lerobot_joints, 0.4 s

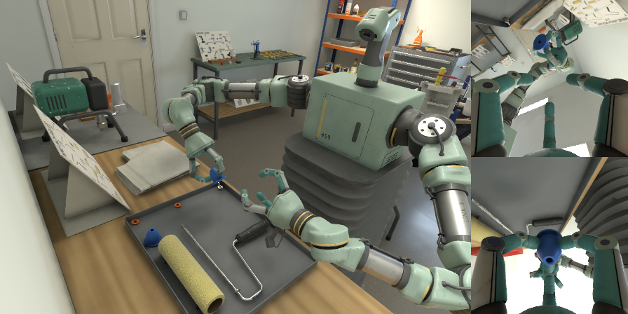R joints 75 60 -75 106 -84 87 45, 423 -188 144, -18 66 -73, -81 32 49, 31, tips 0 -24 132, 21 11 132, -20 11 132. L joints 50 43 -63 114 -53 34 11, 420 -26 201, -1 -100 0, 100 -1 0, 59, tips 0 38 139, 33 -19 139, -33 -19 139. Torso joints 323. Base. Camera 874 413 654, -57 -65 -50, -78 63 6
{"right_j1.pos": 75.1, "right_j2.pos": 60.0, "right_j3.pos": -74.8, "right_j4.pos": 106.1, "right_j5.pos": -83.5, "right_j6.pos": 86.8, "right_j7.pos": 45.2, "right_grip.pos": 22, "right_thumb_x.pos": 0.0, "right_thumb_y.pos": -24.3, "right_thumb_z.pos": 131.7, "right_index_x.pos": 20.6, "right_index_y.pos": 11.2, "right_index_z.pos": 131.6, "right_middle_x.pos": -20.4, "right_middle_y.pos": 11.4, "right_middle_z.pos": 131.7, "left_j1.pos": 49.9, "left_j2.pos": 42.5, "left_j3.pos": -62.8, "left_j4.pos": 114.5, "left_j5.pos": -53.1, "left_j6.pos": 34.3, "left_j7.pos": 10.8, "left_grip.pos": 42, "left_thumb_x.pos": 0.0, "left_thumb_y.pos": 37.8, "left_thumb_z.pos": 139.2, "left_index_x.pos": 32.7, "left_index_y.pos": -18.7, "left_index_z.pos": 139.4, "left_middle_x.pos": -32.7, "left_middle_y.pos": -18.7, "left_middle_z.pos": 139.5, "t1.pos": 322.6, "forward.pos": 0.0, "left.pos": 0.0, "turn_left.pos": 0.0}

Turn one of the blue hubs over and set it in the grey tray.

{"right_j1.pos": 58.8, "right_j2.pos": 60.2, "right_j3.pos": -64.8, "right_j4.pos": 108.1, "right_j5.pos": -56.2, "right_j6.pos": 64.6, "right_j7.pos": 51.3, "right_grip.pos": 12, "right_thumb_x.pos": 0.0, "right_thumb_y.pos": -21.3, "right_thumb_z.pos": 130.5, "right_index_x.pos": 14.9, "right_index_y.pos": 8.3, "right_index_z.pos": 128.9, "right_middle_x.pos": -14.7, "right_middle_y.pos": 8.2, "right_middle_z.pos": 128.7, "left_j1.pos": 49.7, "left_j2.pos": 42.4, "left_j3.pos": -62.8, "left_j4.pos": 114.4, "left_j5.pos": -53.1, "left_j6.pos": 34.3, "left_j7.pos": 10.6, "left_grip.pos": 42, "left_thumb_x.pos": 0.0, "left_thumb_y.pos": 37.9, "left_thumb_z.pos": 139.2, "left_index_x.pos": 33.0, "left_index_y.pos": -18.8, "left_index_z.pos": 139.5, "left_middle_x.pos": -33.1, "left_middle_y.pos": -18.8, "left_middle_z.pos": 139.5, "t1.pos": 323.5, "forward.pos": 0.1, "left.pos": 0.1, "turn_left.pos": 0.0}
